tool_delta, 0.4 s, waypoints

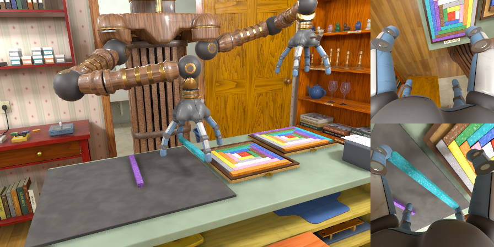R 11 343 888, 0 100 0, 38 1 -92, 195, tips 0 -121 172, 111 0 177, 1 121 172, -110 0 178. L 533 121 1233, 0 100 0, -59 0 -81, 195, tips 0 110 179, 110 0 179, 0 -110 179, -110 0 179. Camera 418, -1 27 96, 100 4 0

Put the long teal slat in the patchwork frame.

R596519500499500501500t501506503i500500500m499491504r500500500 L500500500500500500500
